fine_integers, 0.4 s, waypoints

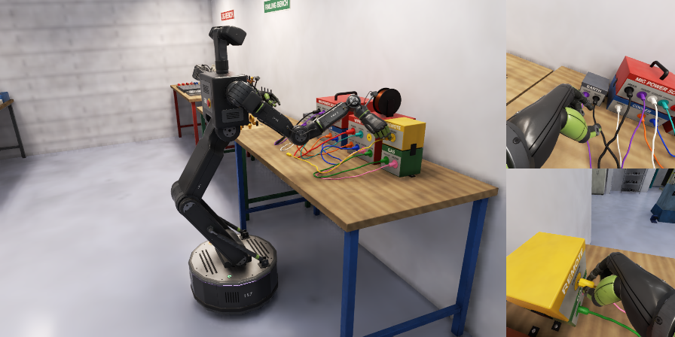R 651 -459 980, 57 -3 -82, -7 -100 -1, 2, tips 15 36 124, 16 61 125, 7 46 62, -10 43 56, -22 42 51. L 460 357 1027, 42 -66 -62, -85 -53 -1, 18, tips 15 -23 124, 16 -70 125, 6 -43 74, -10 -40 66, -22 -39 59. Base. Camera -479 -1788 1457, 31 89 -34, 94 -35 -5
65101,-45888,98012,29835,-1125,9406,212,1538,3599,12358,1557,6070,12537,654,4553,6233,-996,4317,5583,-2176,4206,5089,45958,35710,102729,21922,-12164,10695,1832,1531,-2323,12439,1561,-6995,12502,577,-4316,7397,-981,-3994,6621,-2157,-3900,5905,0,0,0

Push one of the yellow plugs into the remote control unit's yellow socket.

66157,-45508,98121,29854,-1032,9465,0,2251,6802,10758,2225,2651,10661,651,4551,6243,-1030,4375,5536,-2134,4203,5098,45853,35741,102762,21926,-12159,10681,1861,1506,-2305,12392,1484,-7072,12571,659,-4300,7404,-998,-4007,6578,-2139,-3896,5846,-13,-49,-3
